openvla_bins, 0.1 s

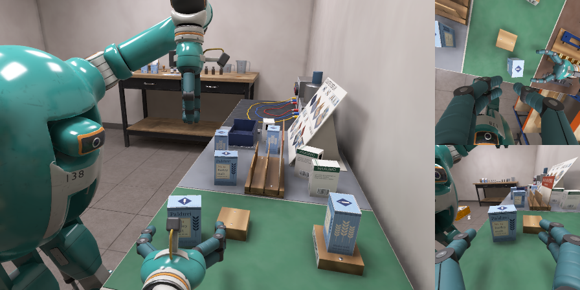R -59 157 508, 3 -17 98, 100 1 -3, 107, tips 0 -63 145, 12 61 146, -12 61 146. L -57 -63 605, 0 99 15, 4 15 -99, 18, tips 0 18 145, 12 -16 146, -12 -16 147. Base. Camera 411, 1 -94 -35

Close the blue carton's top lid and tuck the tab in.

done
